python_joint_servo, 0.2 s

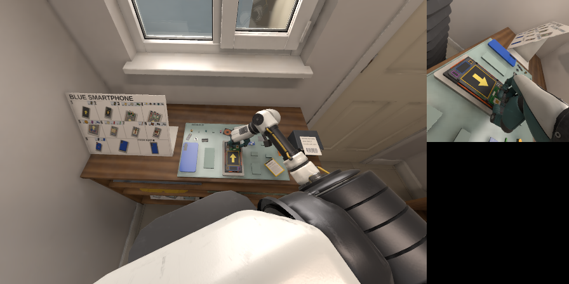R joints 0 35 103 68 -81 -61, 379 -300 34, 0 0 -100, 37 93 0, 7, tips 17 31 107, 18 62 108, 7 44 65, -10 42 57, -21 41 52. Torso joints 380. Base. Camera 64 -32 708, 49 -21 -85, -39 -92 0
arm.servo_j([-0.001, 0.608, 1.789, 1.181, -1.408, -1.070])
arm.gripper.move(0.007)
arm.move_thumb(0.017, 0.031, 0.107)
arm.move_index(0.018, 0.062, 0.108)
arm.move_middle(0.007, 0.044, 0.065)
arm.move_ring(-0.010, 0.042, 0.057)
arm.move_little(-0.021, 0.041, 0.052)
torso.move(0.380)
base.move(0.000, 0.000, 0.000)

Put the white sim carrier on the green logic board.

arm.servo_j([-0.004, 0.624, 1.796, 1.195, -1.405, -1.064])
arm.move_index(0.018, 0.063, 0.108)
arm.move_little(-0.021, 0.041, 0.053)
